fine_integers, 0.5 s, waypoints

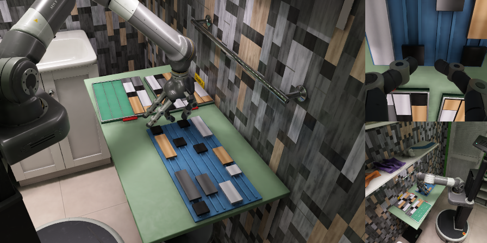R 560 -137 64, 0 1 -100, -91 41 0, 26, tips 0 -26 176, 30 125 157, 0 24 178, -30 123 159. Base. Camera -162 -827 818, 58 53 -62, 70 -72 3
55970,-13672,6369,-17021,26363,70,2586,0,-2556,17599,3034,12472,15695,0,2360,17795,-3034,12275,15879,0,0,0

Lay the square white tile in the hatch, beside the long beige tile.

53271,-33166,6394,-17299,26217,-66,2587,0,-2533,17600,3034,12490,15677,0,2319,17819,-3034,12519,15675,-3,0,2
